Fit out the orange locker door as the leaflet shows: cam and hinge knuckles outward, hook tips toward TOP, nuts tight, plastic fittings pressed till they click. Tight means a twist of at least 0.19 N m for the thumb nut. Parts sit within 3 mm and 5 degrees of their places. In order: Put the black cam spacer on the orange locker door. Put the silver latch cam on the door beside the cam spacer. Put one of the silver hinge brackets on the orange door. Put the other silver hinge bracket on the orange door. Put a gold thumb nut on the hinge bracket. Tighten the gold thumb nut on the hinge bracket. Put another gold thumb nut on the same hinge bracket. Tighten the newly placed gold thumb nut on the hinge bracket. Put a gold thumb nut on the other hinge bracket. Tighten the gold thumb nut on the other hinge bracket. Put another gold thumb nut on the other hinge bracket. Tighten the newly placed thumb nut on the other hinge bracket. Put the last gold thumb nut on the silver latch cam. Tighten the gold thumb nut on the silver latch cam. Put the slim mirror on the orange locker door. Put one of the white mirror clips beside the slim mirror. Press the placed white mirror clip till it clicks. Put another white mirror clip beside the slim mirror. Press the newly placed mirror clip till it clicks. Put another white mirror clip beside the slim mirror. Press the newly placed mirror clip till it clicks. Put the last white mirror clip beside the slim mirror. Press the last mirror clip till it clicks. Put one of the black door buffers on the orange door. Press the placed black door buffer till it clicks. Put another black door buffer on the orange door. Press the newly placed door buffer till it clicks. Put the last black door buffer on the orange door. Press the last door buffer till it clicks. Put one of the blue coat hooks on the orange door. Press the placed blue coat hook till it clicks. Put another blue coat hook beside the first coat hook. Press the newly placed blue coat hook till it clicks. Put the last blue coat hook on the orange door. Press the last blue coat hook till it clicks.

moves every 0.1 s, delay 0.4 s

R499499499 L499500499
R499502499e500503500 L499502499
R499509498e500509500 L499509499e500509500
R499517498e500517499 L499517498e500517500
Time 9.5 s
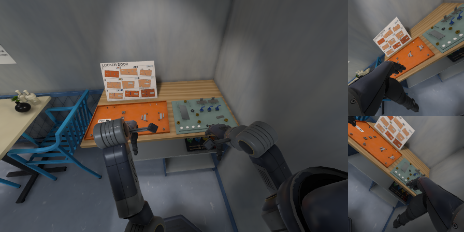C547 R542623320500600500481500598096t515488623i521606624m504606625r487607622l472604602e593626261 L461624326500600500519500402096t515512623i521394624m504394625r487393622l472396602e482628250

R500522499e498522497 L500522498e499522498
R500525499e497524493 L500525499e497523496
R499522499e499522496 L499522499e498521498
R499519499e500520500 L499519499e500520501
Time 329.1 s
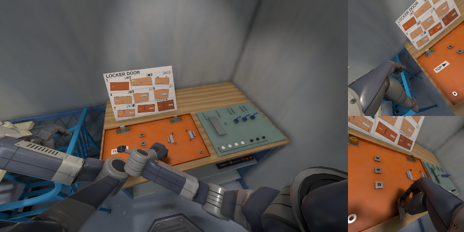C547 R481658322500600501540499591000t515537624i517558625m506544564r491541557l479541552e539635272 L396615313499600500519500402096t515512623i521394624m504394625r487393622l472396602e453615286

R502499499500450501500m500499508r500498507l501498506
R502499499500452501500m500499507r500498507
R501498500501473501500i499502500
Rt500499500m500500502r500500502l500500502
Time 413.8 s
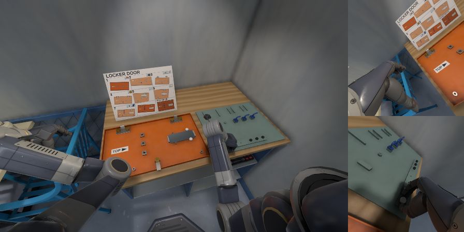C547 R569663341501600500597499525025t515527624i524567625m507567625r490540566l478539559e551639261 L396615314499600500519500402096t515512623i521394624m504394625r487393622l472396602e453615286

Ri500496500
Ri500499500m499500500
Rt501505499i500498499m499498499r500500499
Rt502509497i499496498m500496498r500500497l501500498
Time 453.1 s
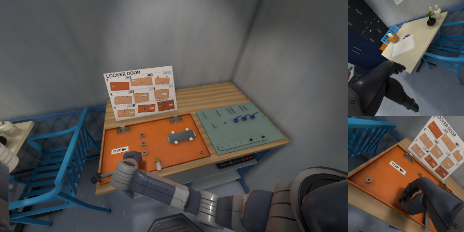C547 R453661312500600500474500597006t515536624i524558625m506554625r490543556l478542551e533635267 L351615218500600499597500475096t515512623i521394624m504394625r487393622l472396602e394575280

Rt501512496
Rt501513496i499493498m500495498
Rt501514495i498492497
Rm500494497
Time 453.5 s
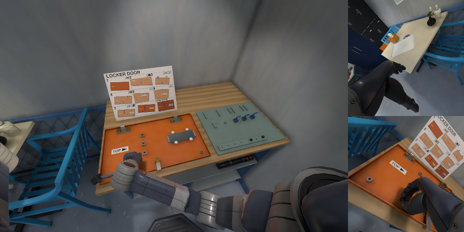C547 R453662311500600500474500597006t514535624i524558625m506553624r490543556l478542551e533635267 L351615218500600499597500475096t515512623i521394624m504394625r487393622l472396602e394575280

R501499499t501512496
R501496500
R500496501t501514496
R499498502
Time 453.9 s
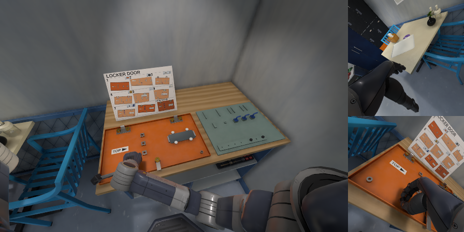C547 R453662311500600500474500597005t514536624i524558625m506554625r490543556l478542551e533635267 L350615218500600499597500475096t515512623i521394624m504394625r487393622l472396602e394575280

R500501501
R501503500
R501503499t501511496i499493498m500495498
R501502499t501510497i499494498m500496498
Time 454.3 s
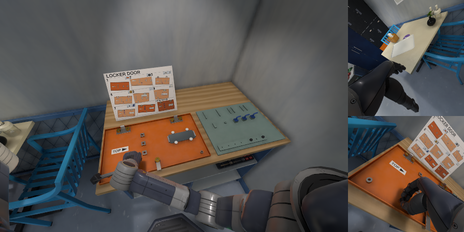C547 R453661312500600500474500597006t514536624i524558625m506554625r490543556l478542551e533635267 L351615218500600499597500475096t515512623i521394624m504394625r487393622l472396602e394575280

Rt501509497
Rt501508497m500497498
hold
Rt501511497m500496498
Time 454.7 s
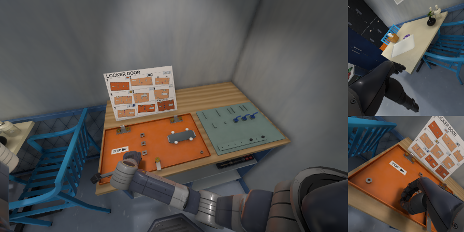C547 R453662312500600500474500597006t514536624i524558625m506554625r490543556l478542551e533635267 L351615218500600499597500475096t515512623i521394624m504394625r487393622l472396602e394575280

Rt501514496i498492498m500494498
R501499499i498492497
R501496499t501514495
R503497499t501512496i499493497m499495497
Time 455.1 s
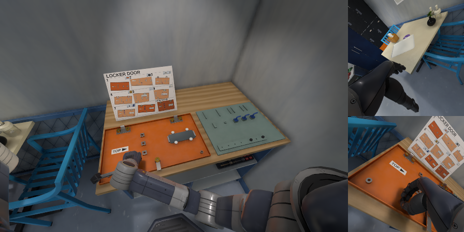C547 R453662312500600500474500597006t514535624i524558625m506554624r490543556l478542551e533635267 L351615218500600499597500475096t515512623i521394624m504394625r487393622l472396602e394575280

R504498500t501510497i499494498m499496498
R504501500t501509497
R502502499t501511497i498493498
R501502499
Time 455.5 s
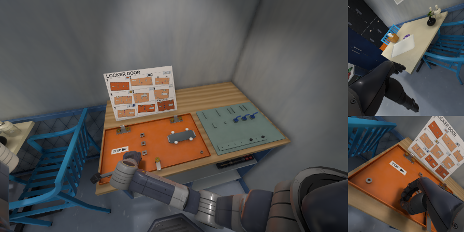C547 R453661312500600500474500597006t514536624i524558625m507554625r490543556l478542551e533635267 L351615218500600499597500475096t515512623i521394624m504394625r487393622l472396602e394575280

R500502499
Rt501510497
Rt501508497i499494498m500497498
Rt501507498i499495498m500497499
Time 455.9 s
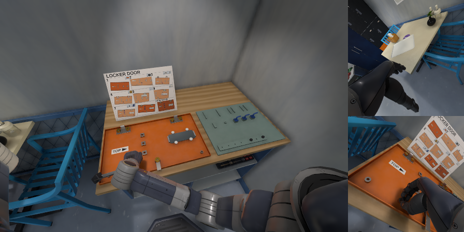C547 R454662312500600500474500597006t514536624i524558625m506554625r490543556l478542551e533635267 L351615218500600499597500475096t515512623i521394624m504394625r487393622l472396602e394575280

Rt501506498m500498499
Rt500505498i499496498
R501501500t500502500i500499500m500499500
Rt500499500i500501500m500501500
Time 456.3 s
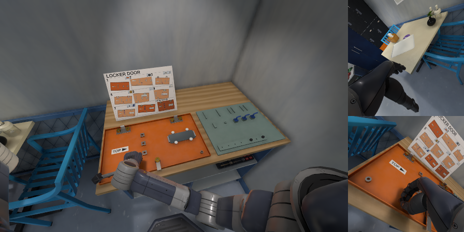C547 R454662312500600500474500597006t514535624i524558625m506554625r490543556l478542551e534635267 L351615218500600499597500475096t515512623i521394624m504394625r487393622l472396602e394575280

R501501499t500498500i500502500m500502500
R501499499t500497500i500503500m500504500
R501491499t500496500i500504500m500505500
R502484498t501496500i500505500m500509500r500499502l501498502
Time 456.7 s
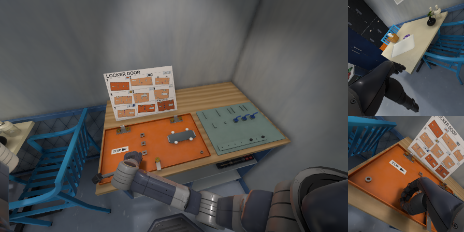C547 R454663312500600500474500597008t514534624i524559625m506554625r490543556l478542551e534635267 L351615218500600499597500475096t515512623i521394624m504394625r487393622l472396602e394575280

R508488492r500498506l501497503
R513497487r500499504l500498505
R510504490
R505508496r500500502l501500503
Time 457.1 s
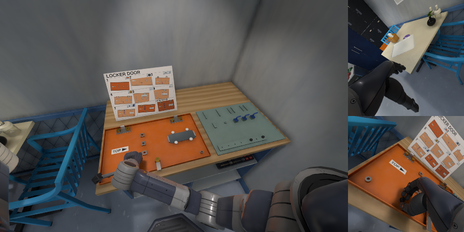C547 R454662312500600500474500597014t514531624i524562625m506558625r490543556l478542551e533635267 L351615218500600499597500475096t515512623i521394624m504394625r487393622l472396602e394575280

R502510499m501500500l501500502
R502510499r500500502
R503513498i500501501r500500502l500500502
R504515497r500500502
